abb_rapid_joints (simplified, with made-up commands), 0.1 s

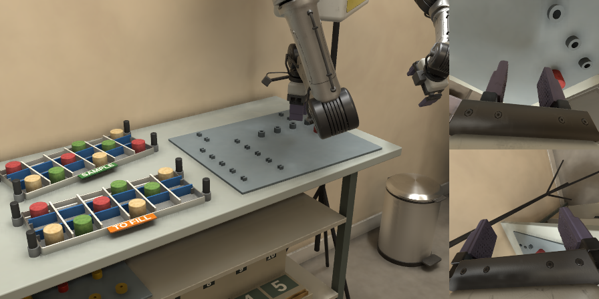R joints -62 34 -77 108 -75 -114 57, -250 -230 159, 37 -62 -69, -49 50 -71, 94. L joints -25 5 -64 121 -21 -105 61, 62 -36 93, 0 0 -100, 8 -100 0, 46. Torso joints 561. Base. Camera -371 1382 644, 39 -82 -42, -90 -43 0
T_ROB_R: MoveAbsJ [-61.7,34.2,-77.0,107.8,-74.9,-114.4,57.0], v10, fine, tool0;
T_ROB_R: g_MoveTo 94.0;
T_ROB_L: MoveAbsJ [-24.7,5.1,-64.1,121.3,-20.9,-104.5,61.4], v10, fine, tool0;
T_ROB_L: g_MoveTo 46.1;
Set_torso [561.0];
Set_base [0.0,0.0,0.0];

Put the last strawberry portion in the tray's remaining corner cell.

T_ROB_L: MoveAbsJ [-24.8,-0.3,-69.0,113.6,-23.6,-103.4,62.2], v400, fine, tool0;
